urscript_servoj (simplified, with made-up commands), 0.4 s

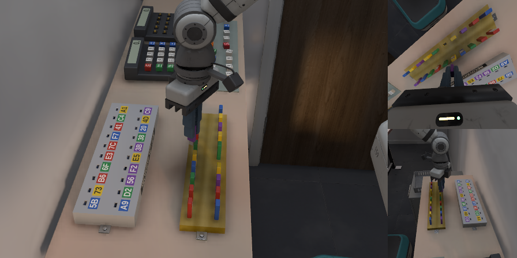R joints -7 27 105 0 47 34, 570 60 75, 0 0 -100, 46 89 0, 7. Torso joints 452. Camera 498 773 636, 8 -78 -62, -99 -12 3
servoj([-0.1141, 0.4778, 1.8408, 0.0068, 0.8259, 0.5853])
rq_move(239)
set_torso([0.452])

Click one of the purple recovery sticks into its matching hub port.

servoj([-0.0923, 0.5824, 1.6542, 0.0043, 0.9014, -0.3672])
rq_move(255)
